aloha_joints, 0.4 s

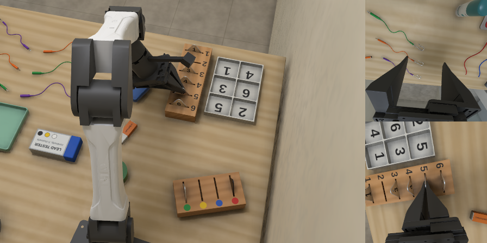R joints 16 34 86 66 119 -78, 458 -309 50, 4 -49 -87, -100 -10 0, 1. L joints 0 25 76 79 89 0, 397 296 113, -1 -2 -100, 0 100 -2, 75. Camera -87 -493 890, 47 16 -87, 32 -95 0
[0.000, 0.432, 1.331, 1.386, 1.546, -0.004, 1.00, 0.283, 0.601, 1.501, 1.146, 2.072, -1.360, 0.02]

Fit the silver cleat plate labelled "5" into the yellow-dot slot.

[0.000, 0.432, 1.331, 1.386, 1.546, -0.004, 1.00, 0.283, 0.600, 1.496, 1.155, 2.074, -1.361, 0.00]
